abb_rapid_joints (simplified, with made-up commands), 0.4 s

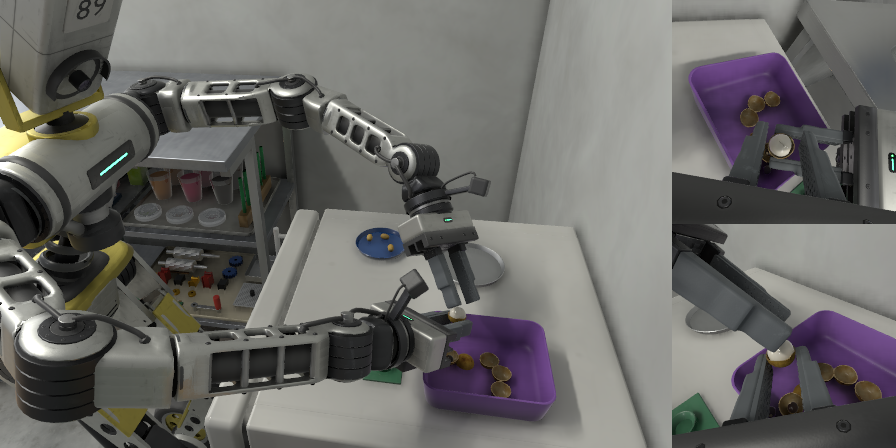R joints 91 34 -108 70 -18 15 -80, 668 -77 925, 59 72 -37, 80 -57 16, 24. L joints 96 7 -103 48 -56 37 -4, 673 -59 961, 44 -64 -63, -61 -72 31, 31. Torso joints 330. Base. Camera 651 -635 1467, -22 80 -56, 97 24 -3
T_ROB_R: MoveAbsJ [90.7,33.7,-107.7,70.3,-18.2,15.4,-80.3], v10, fine, tool0;
T_ROB_R: g_MoveTo 23.6;
T_ROB_L: MoveAbsJ [96.2,7.3,-102.8,47.6,-55.9,37.4,-4.3], v10, fine, tool0;
T_ROB_L: g_MoveTo 31.0;
Set_torso [329.9];
Set_base [0.0,0.0,0.0];

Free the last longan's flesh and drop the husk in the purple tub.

T_ROB_R: g_MoveTo 19.8;
T_ROB_L: MoveAbsJ [94.8,6.5,-103.0,47.0,-56.3,36.3,-4.6], v40, fine, tool0;
